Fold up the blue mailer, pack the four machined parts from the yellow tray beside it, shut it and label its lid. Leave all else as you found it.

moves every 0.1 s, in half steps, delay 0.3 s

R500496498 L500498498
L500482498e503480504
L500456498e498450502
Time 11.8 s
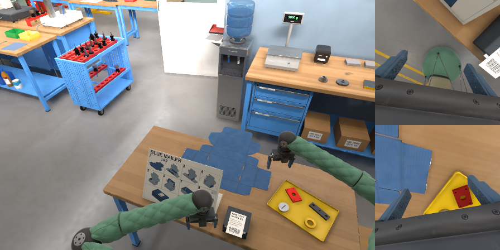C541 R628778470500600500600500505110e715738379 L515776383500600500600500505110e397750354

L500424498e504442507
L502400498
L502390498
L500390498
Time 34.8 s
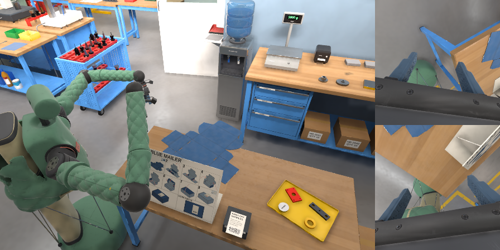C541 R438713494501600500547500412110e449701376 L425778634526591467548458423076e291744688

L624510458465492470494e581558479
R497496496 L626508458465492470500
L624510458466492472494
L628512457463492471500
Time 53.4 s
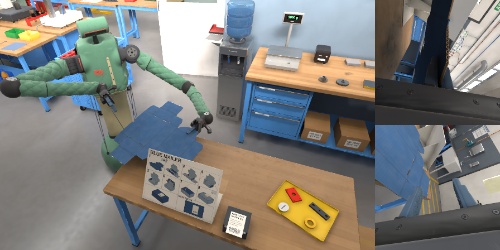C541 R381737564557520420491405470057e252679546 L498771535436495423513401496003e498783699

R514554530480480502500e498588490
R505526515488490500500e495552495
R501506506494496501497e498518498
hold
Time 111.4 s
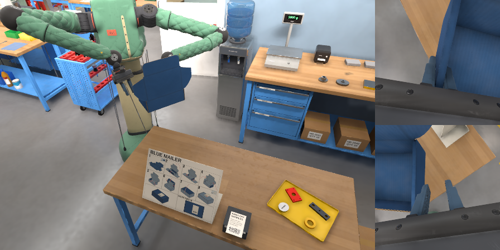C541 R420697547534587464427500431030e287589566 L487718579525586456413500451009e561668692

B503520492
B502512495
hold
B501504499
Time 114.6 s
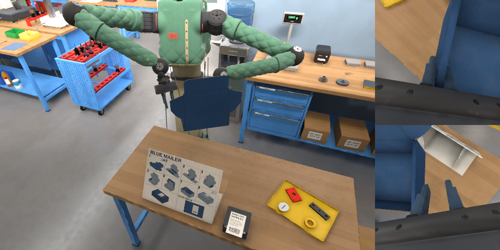C541 R480697510519587455408500461030e363589575 L554718516508586450401500485009e663668597

B514540483
B513537484
B511533486
B510530488
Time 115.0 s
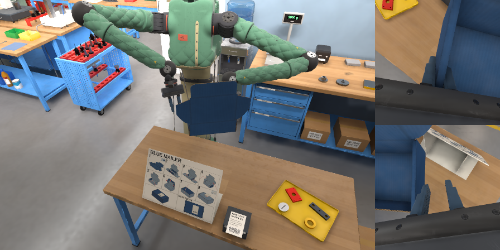C541 R488697502516587454406500467030e374589573 L562718504505586450400500491009e676668579

B509527489
B508522491
B506518492
B505514494
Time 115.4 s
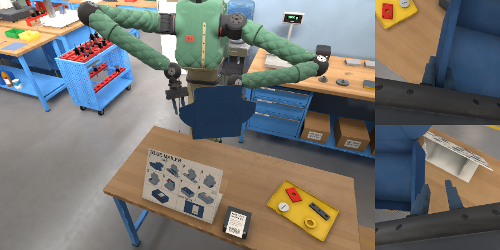C541 R493697496514587453405500470030e383589572 L568718495503586450400500495009e685668564

B503509496
B502505498
B501503499
B500504499
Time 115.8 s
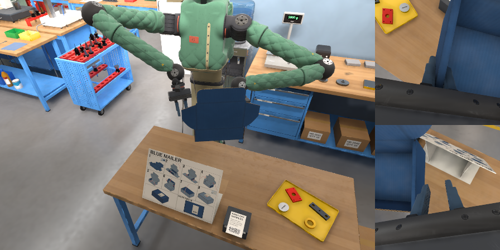C541 R496697493513587453404500472030e388589571 L570718490502586450400500497009e689668556

B499507497
B498511495
B498516494
B498520492
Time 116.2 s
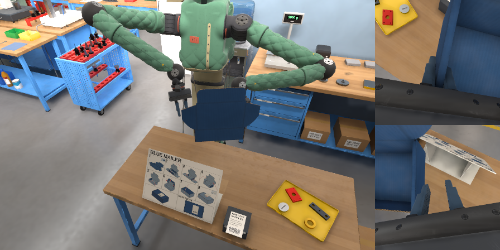C541 R496697493513587453404500473030e389589570 L571718490502586449400500497009e690668554

B498524490
B497528489
B497532488
B497535486
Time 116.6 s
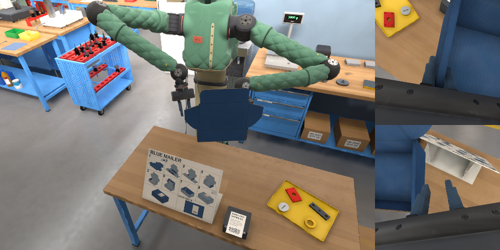C541 R500697492512587452403500475030e395589571 L575718488500586449400500499009e695668551

B496538485
B496541484
B496544483
B496547482
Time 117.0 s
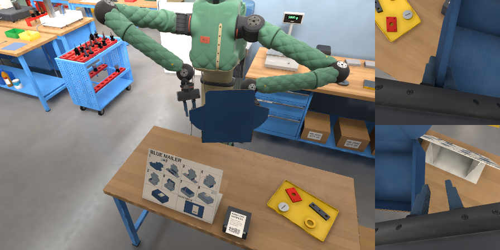C541 R507697491510587452402500478030e404589574 L581718484499586450400500503009e703668544

B496549482
B496551481
B495552480
B495553479
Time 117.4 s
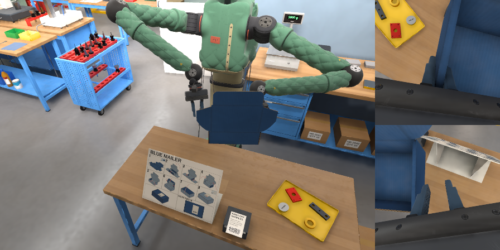C541 R517697490508587451401500483030e417589578 L591718479496586450400500508009e715668533

B495554479
B495555479
B495556479
B495558478
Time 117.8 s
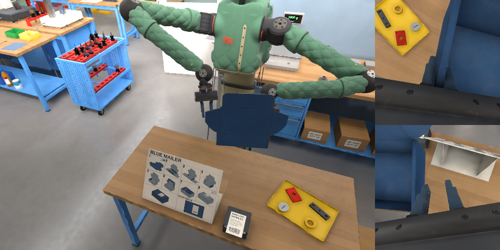C541 R528697488505587451401500489030e434589582 L601718473493586450401500514009e728668518

B495556478
B495556478
B496554479
B496554479
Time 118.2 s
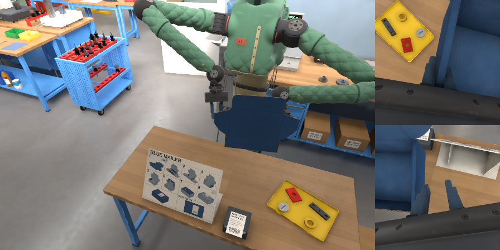C541 R540697484502587451400500496030e452589584 L612718465490586450402500520009e741668503

B496551480
B495550481
B495548481
B496545483
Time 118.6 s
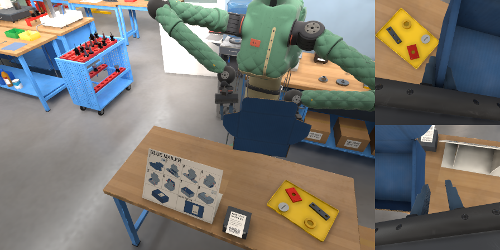C541 R551697481499587451400500502030e469589586 L621718457487586451404500526009e753668486

B496544483
B496541484
B497537486
B497533488
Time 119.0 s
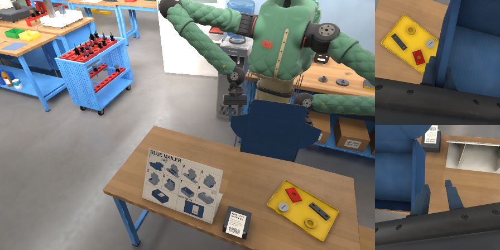C541 R561697477496587451400500507030e484589586 L630718449484586452405500531009e763668471

B497529489
B498525490
B498521491
B498518492
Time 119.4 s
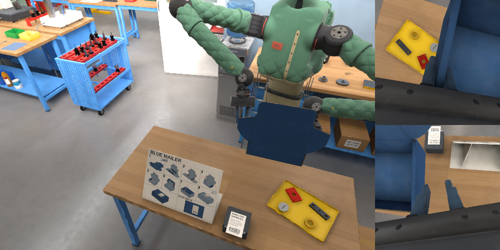C541 R568697473494587451401500511030e496589586 L636718443482586453406500535009e770668459

B499514495
B499510497
B499506498
hold
